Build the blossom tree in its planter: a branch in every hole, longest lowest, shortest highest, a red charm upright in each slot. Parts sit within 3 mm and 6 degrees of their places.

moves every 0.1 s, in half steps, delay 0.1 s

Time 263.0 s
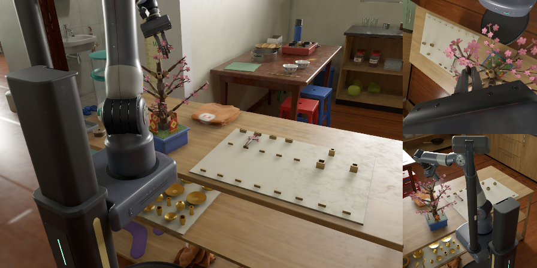C526 R468566555534590474407529478011e446499486

R467546477497506518500
R470542480497504515500
R479532485496504512500
R488522496
R495514507501500503500
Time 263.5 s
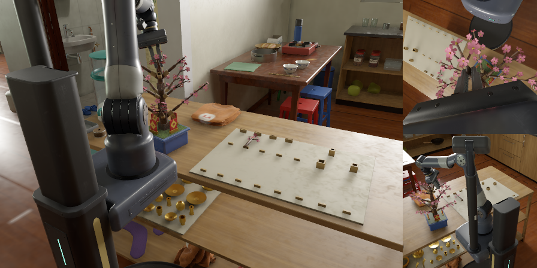C526 R460577550521593470403515482011e446499486

R499512512
R501512513
R501512513
R501512513
R499512512
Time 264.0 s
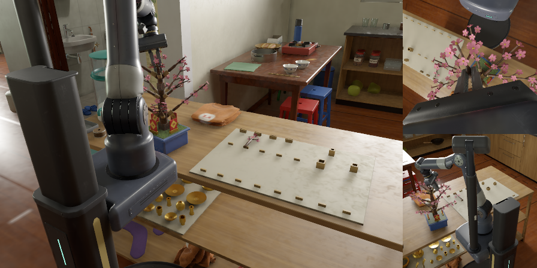C526 R459581553519593470403514482011e446500490

R500510510
R502508508
R501506506
hold
hold
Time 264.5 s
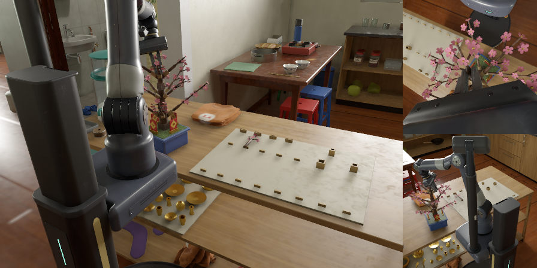C526 R459584556520593470403514482011e446502493

hold
R501500498
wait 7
R501500498500500500514
hold
hold
R501498498
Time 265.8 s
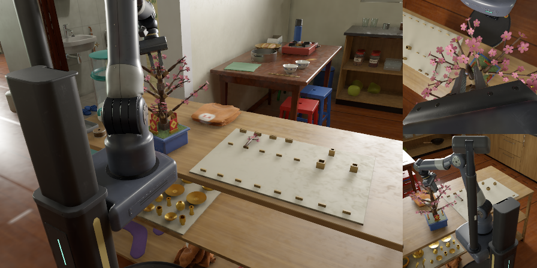C526 R459584556520593470403514482024e446502494

hold
hold
R501496498
R498482503
R493464510
R496452509500504500500
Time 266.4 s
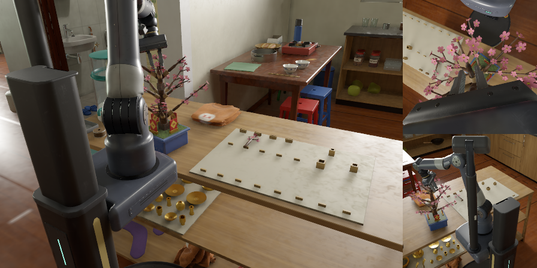C526 R458581557520593470403514482025e446502494

R505444503502508501500
R531436480503520502500
R557434459506534502500
R575450455509552501500
R579472460512566501500
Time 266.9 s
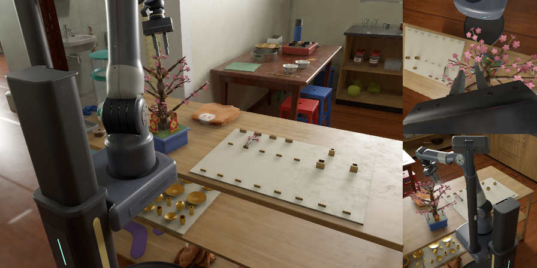C526 R464566554514594470401514498025e448500488

R575502472513574499500
R567524483512580496500
R565540491513582495500
R561548496513582492500
R562554499511582491500
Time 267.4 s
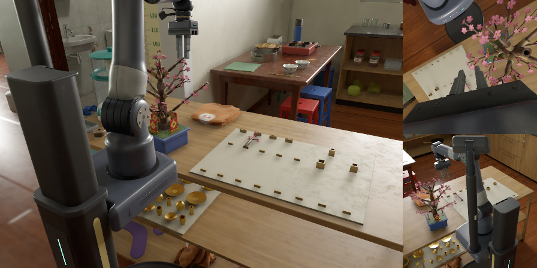C526 R486570548496598480430511570025e455498482

R560556500510580490500
R558558501508580488500
R558560501507580486500
R559562502503580485500
R559564502501582484500
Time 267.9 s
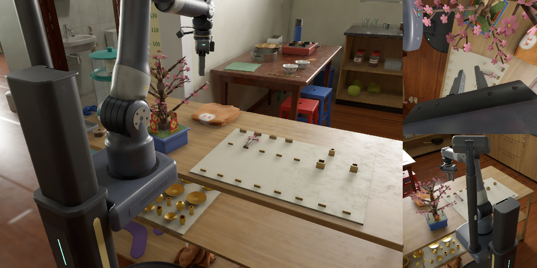C526 R502586548496600491501509600025e461500485

R559568502499580484500
R558568504499580484500
R560570505496580485500
R561572506494580488500
R565576508491580489500
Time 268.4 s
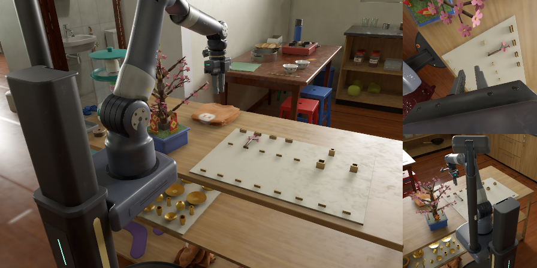C526 R519606549503599488572506569025e471506495

R565580511489580488500
R567586515487582491500
R567588519487582494500
R568592525489578495500
R569594531488572496500
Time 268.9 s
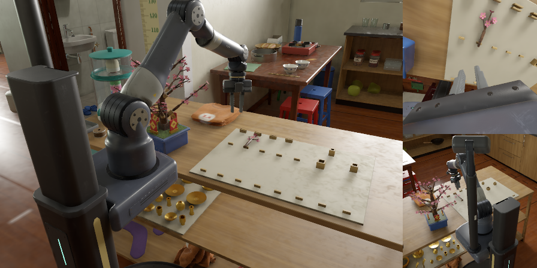C526 R537629554497597476600503499025e489525512

R565592536488564499500
R557584537492552502500
R539558527496534499500
R526538518497520501500
R512516511500508500500
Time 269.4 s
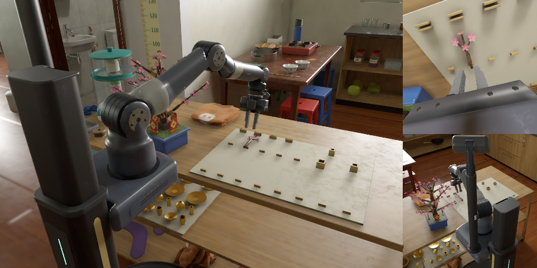C526 R552651563484595472588500452025e506560523

hold
R497498501501500498500
R498498499
R498500499
R496514495
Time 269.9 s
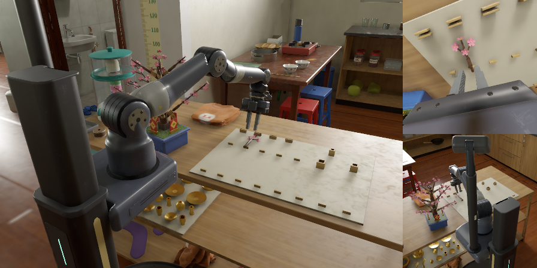C526 R553652563484595472586500450025e507565523

R493530493498500499500
R492540490497500501500
R492544490
R496538492
R498532496
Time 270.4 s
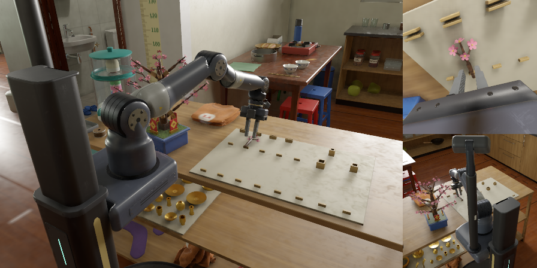C526 R551662562483594471586500450025e508569524

R498526499
R498522499
R498512499
hold
hold
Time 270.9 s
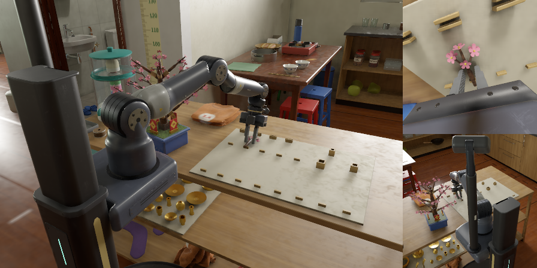C526 R551668562483594471586500450025e508573525

R499498497500500500475
hold
hold
hold
hold
hold
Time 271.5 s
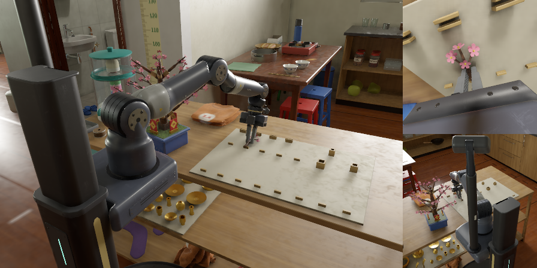C526 R551668561483594471586500450011e508573525

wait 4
R497498501
hold
hold
hold
R498482499
R496462499
R491444499503498499500
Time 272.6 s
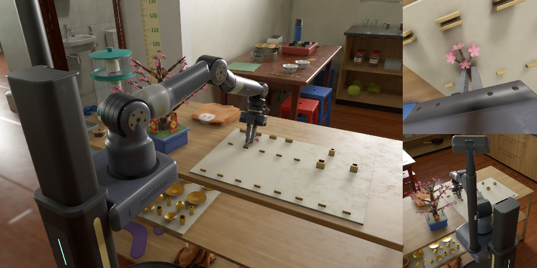C526 R551666562483594471586500450010e508572525

R487432498505496496500
R478414497509490494500
R468396497515486493500
R462384495517484493500
R460384494517484493500
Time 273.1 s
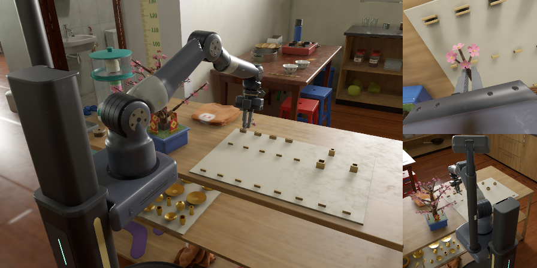C526 R546645562489597477590500456010e502548520

R457384495520480492500
R452386496525476493500
R445390496530472492500
R439394497535470492500
R432394497541464494500
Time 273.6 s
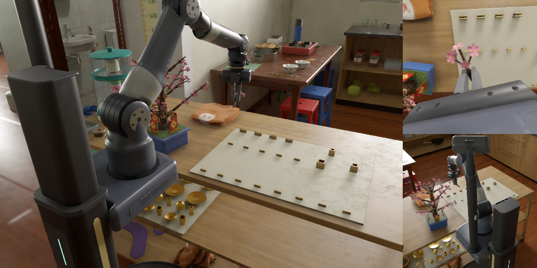C526 R534614561500600498597499476010e484517505

R425398496546460497500
R420400496548458501500
R415402497550456505500
R410404496554454510500
R404406494553452515500
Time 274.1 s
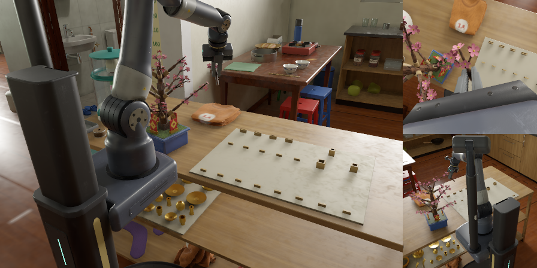C526 R512586560495591540599500514010e463499479

R396408492552452519500
R390412490552450524500
R385420486548452529500
R383432482543454532500
R386452482536460529500
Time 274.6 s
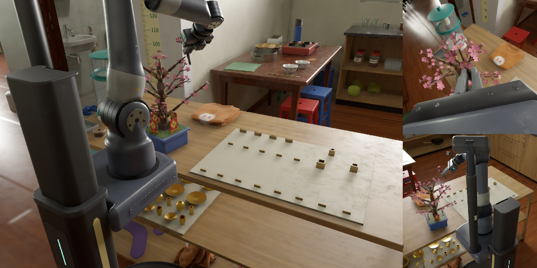C526 R483563558456560567583500555010e451495465

R393472482528466527500
R421490484516478519500
R451500490509488511500
R476502496
hold
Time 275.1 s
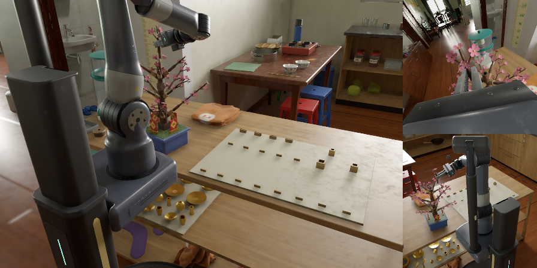C526 R458556554430533563567499574010e449495463

hold
hold
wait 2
R503500499
hold
hold
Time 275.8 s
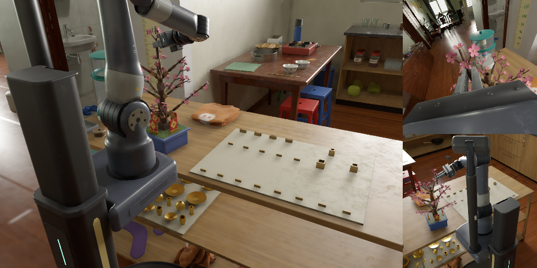C526 R458556554430533563567500575010e449495463

hold
R499506516
R495510535500498500500
R494514551
R493516559
R494514551
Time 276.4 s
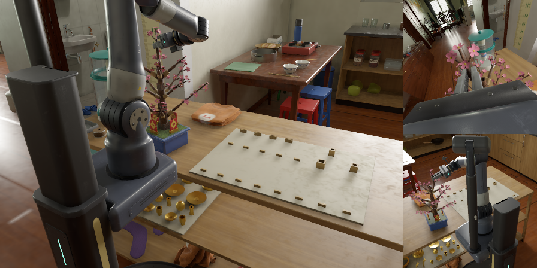C526 R457559563429533562566500575010e453496468

R494510540
R498510520
R499512504
R501512498
R501512498
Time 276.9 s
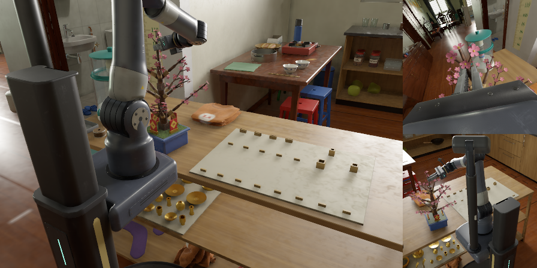C526 R456562570429533562566500575010e456497475

R501514498
R499512497
R499508497
hold
hold
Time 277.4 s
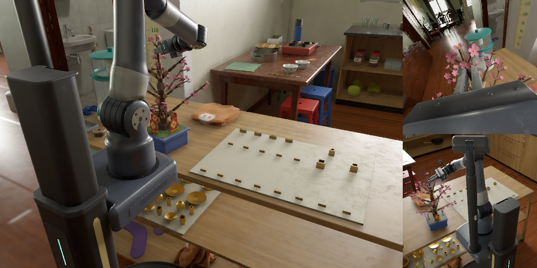C526 R456566570429533562566500575010e457497477

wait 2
R501508498
R501520498
R500522500
R500516500
R501508498
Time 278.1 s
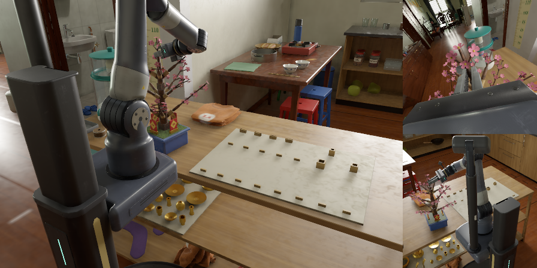C526 R456569570429533562566500575010e459498478

hold
hold
R501500498500500500500
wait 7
R501500498500500500515
hold
hold
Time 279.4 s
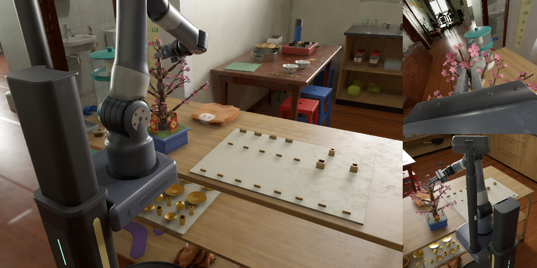C526 R456570570429532562566500575011e459498479

hold
hold
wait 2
R502498497
R514494487
R527488475
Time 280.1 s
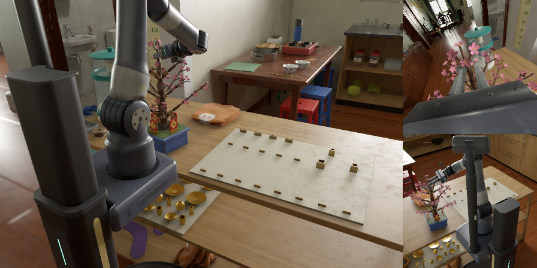C526 R456570570429532562566500575025e459498479

R536482466
R542474461
R550456456
R553438452
R555430448
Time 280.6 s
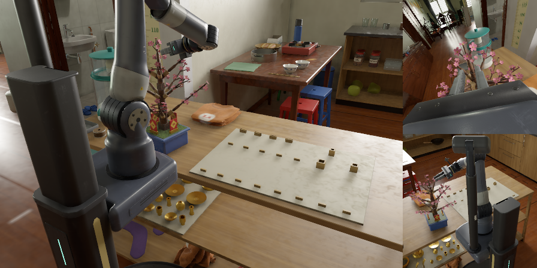C526 R466563561429532563566500575025e459497473

R554430450
R543446462
R529464476
R512482489
hold
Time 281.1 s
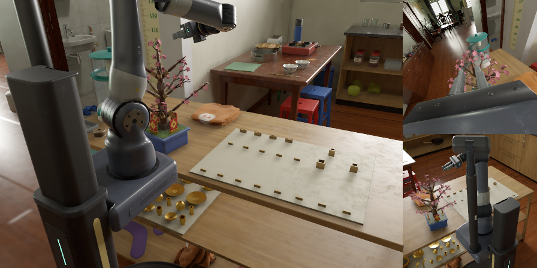C526 R479547549429532563566500575025e457496467

hold
hold
hold
R501498498
hold
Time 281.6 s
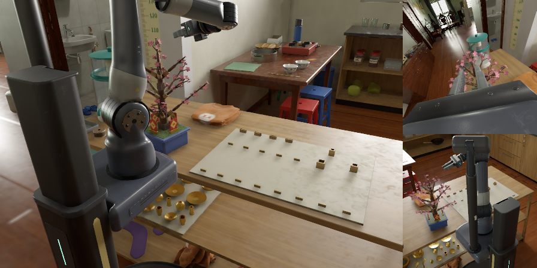C526 R479547549429532562566500575025e457496467

hold
hold
hold
hold
hold
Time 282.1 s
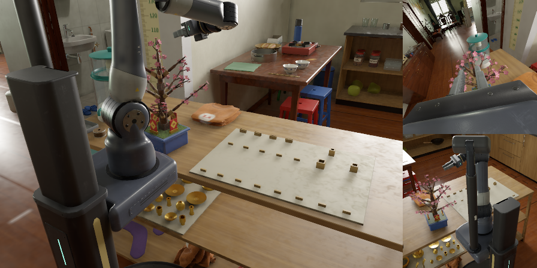C526 R480546549429532562566500575025e457496467

done
